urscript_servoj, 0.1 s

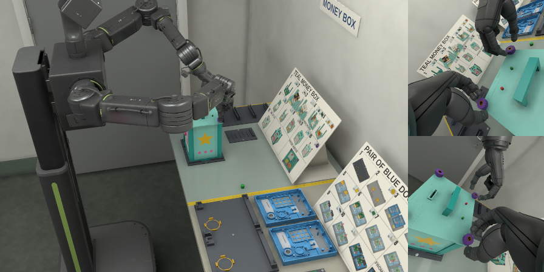R joints 100 39 -107 96 111 -45 -24, 534 -75 199, 0 -2 -100, 31 95 -2, 28, tips 12 19 104, 20 60 106, 5 59 106, -8 33 53, -18 33 47. L joints 110 35 -118 111 66 -48 63, 528 67 199, -1 1 -100, -90 43 2, 28, tips 13 -19 104, 20 -60 106, 5 -59 105, -8 -34 53, -18 -33 49. Torso joints 738. Base. Camera 198 -1426 1092, 16 80 -58, 98 -21 -2
servoj([1.7481, 0.6855, -1.8648, 1.6679, 1.9318, -0.7893, -0.4212]) # right
rq_move(167) # right
set_thumb([0.012, 0.019, 0.104]) # right
set_index([0.020, 0.060, 0.106]) # right
set_middle([0.005, 0.059, 0.106]) # right
set_ring([-0.008, 0.033, 0.053]) # right
set_little([-0.018, 0.033, 0.047]) # right
servoj([1.9272, 0.6181, -2.0585, 1.9399, 1.1604, -0.8316, 1.0921]) # left
rq_move(167) # left
set_thumb([0.013, -0.019, 0.104]) # left
set_index([0.020, -0.060, 0.106]) # left
set_middle([0.005, -0.059, 0.105]) # left
set_ring([-0.008, -0.034, 0.053]) # left
set_little([-0.018, -0.033, 0.049]) # left
set_torso([0.738])
set_base([0.000, 0.000, 0.0000])

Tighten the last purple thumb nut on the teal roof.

servoj([1.6037, 0.6029, -1.6960, 1.4347, 2.1705, -1.0983, -1.0702]) # right
rq_move(166) # right
set_thumb([0.013, 0.019, 0.105]) # right
set_index([0.020, 0.061, 0.106]) # right
set_ring([-0.008, 0.034, 0.055]) # right
servoj([1.9041, 0.5064, -2.0337, 1.9521, 1.0402, -1.1544, 1.6522]) # left
set_thumb([0.013, -0.019, 0.105]) # left
set_ring([-0.008, -0.034, 0.054]) # left
set_little([-0.018, -0.033, 0.050]) # left
set_torso([0.739])
